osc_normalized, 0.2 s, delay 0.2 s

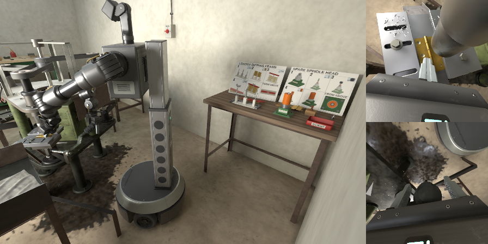R 419 -67 646, 8 12 -99, -86 51 -1, 82. L 697 60 666, 62 -17 -77, -26 -96 0, 0. Base. Camera -327 1132 1330, 5 -90 -44, -100 -6 0

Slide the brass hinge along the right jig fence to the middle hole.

[0.000, 0.000, 0.000, 0.000, 0.000, 0.000, -0.50, -0.034, -0.002, 0.054, 0.000, 0.000, 0.000, 1.00, 0.000, 0.000, 0.000]
